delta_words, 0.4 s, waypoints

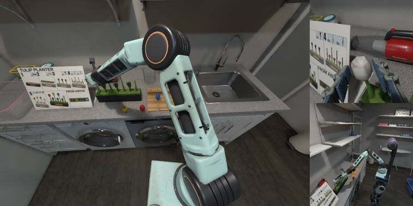R -412 430 579, -61 50 62, 71 0 70, 49. Base. Camera 651, 0 77 64, 100 0 0

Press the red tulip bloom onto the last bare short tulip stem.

R right 49 up 26 near 42 ccw 1 open 10 B500500500
